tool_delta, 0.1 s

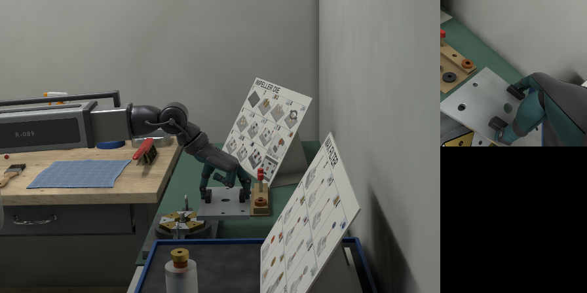R -11 550 1470, 1 100 0, 100 -1 -7, 93, tips 15 -6 123, 24 103 119, 6 100 123, -8 28 65, -17 31 57. Base. Camera 1573, -1 28 96, 100 4 0

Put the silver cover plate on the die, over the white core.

R500488494501500500485t502549495i499478504m499476499r499501498l501500501 B500500500
